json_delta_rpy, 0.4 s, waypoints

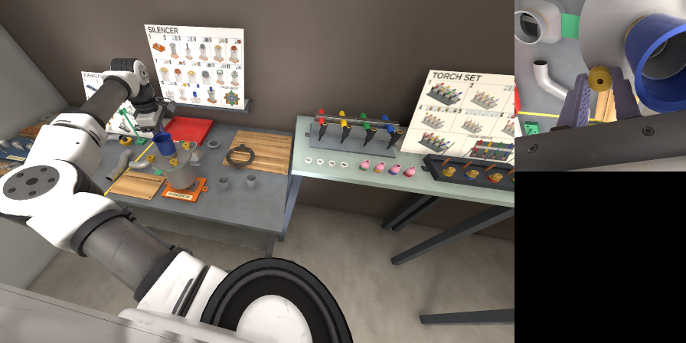R 673 446 211, 0 1 -100, -93 -36 0, 24. Base. Head 11 49. Camera 247 16 610, 65 13 -75, 20 -98 0

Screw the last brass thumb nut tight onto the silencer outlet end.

{"arm": {"position": {"x": 0.5, "y": -0.9, "z": -0.1}, "rotation": {"roll": -0.5, "pitch": 0.4, "yaw": -55.1}, "grip": 0.00}, "base": {"forward": -0.1, "left": 0.0, "turn_left": 0.0}, "head": {"pan": -0.1, "tilt": 0.0}}
